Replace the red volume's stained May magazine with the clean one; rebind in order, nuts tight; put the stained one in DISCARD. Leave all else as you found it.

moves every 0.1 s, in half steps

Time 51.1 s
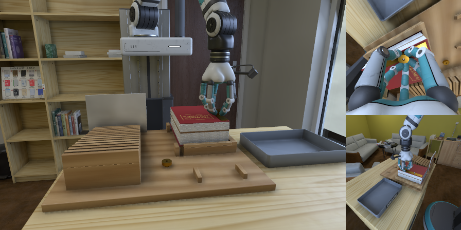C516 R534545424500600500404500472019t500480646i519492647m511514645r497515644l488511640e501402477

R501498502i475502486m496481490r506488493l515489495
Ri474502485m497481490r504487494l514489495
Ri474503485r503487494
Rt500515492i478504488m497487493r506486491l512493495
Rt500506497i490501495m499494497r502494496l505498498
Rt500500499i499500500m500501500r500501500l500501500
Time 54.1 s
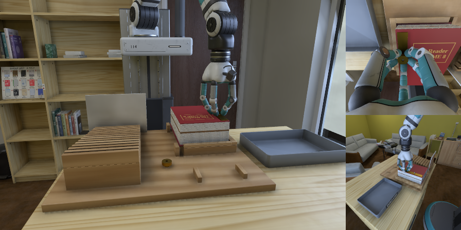C516 R535544423500600500431500573022t500480647i518494647m510515648r489516647l479493647e501401477

R501498502500474500500t500520489i479508485m487482484r515478483l523508486
R499498503500446500500i478508485m487481484r515477483
R499498503500430500500t500520488i477507484m487478483r516476481l522508486
R500496504500426500500
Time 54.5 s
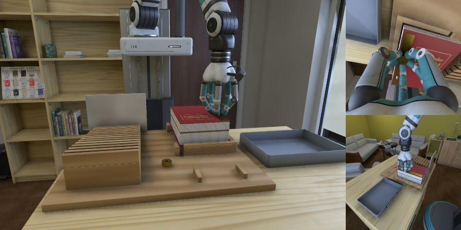C516 R535545423500600501415500553020t500482647i516497645m507516646r489514647l483492645e502402477

R499496503499426498500i477503485m492476484r519479482l520513486
R499496503499426498500i475499485m494474484r521481482l516517487
R498496501500426500500i474496485m496472484r523483483l514520488
R498496501500430500500
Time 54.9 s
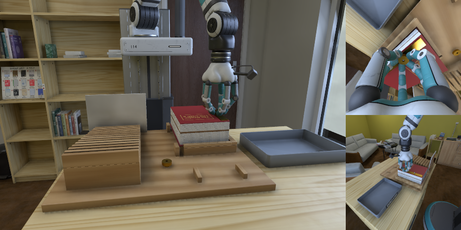C516 R535545423500600501400500493019t500482646i518500645m504517646r487511646l486490644e502402477

R498496501499452498500i474495484m497472483r523484482l514521487
R498496501499480498500
Ri473495484m497471483r523483482l514521487
hold
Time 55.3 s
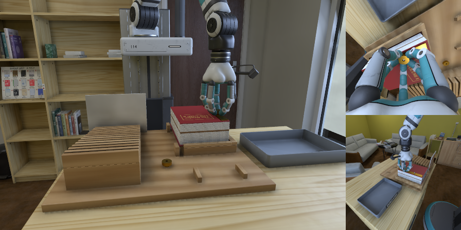C516 R535545424500600501404500472019t500482646i518496646m509516646r491514646l485494645e501402477

R500496500498496501500t499519489r520482483l514518488
R500496500498464501500t499518490i474499485m493474484r517483485l513514489
R499496498500424500500t500517490i475501485m493475484r515483486l512512490
R499496498500402500500t500517491i476503486m492476485r514483487l511510492
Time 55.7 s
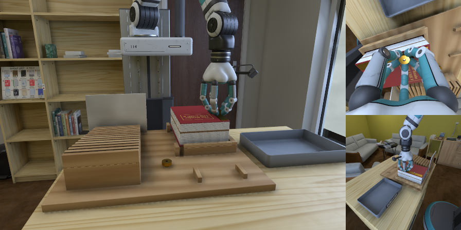C516 R535545424499600500411499454019t500482647i518492646m512515646r494515646l484497644e502402477

R499496498499396498500r513484487l511509492
R502496499499394498500t500516491i477504486m493477485
R502498499500394500500i477504487m493477486l511508493
R503496501500394500500
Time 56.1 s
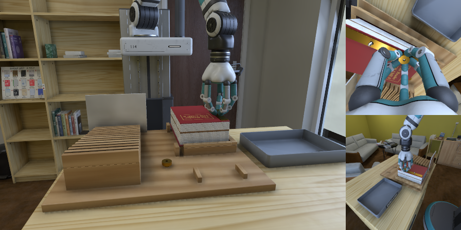C516 R534545423500600500469500405020t500482647i518492646m512515646r494515646l484497644e501402477

R501496502500394500500i478505487r512484488l511507493
R501498502500396500500
R502498504500396500500
R502496504500394500500
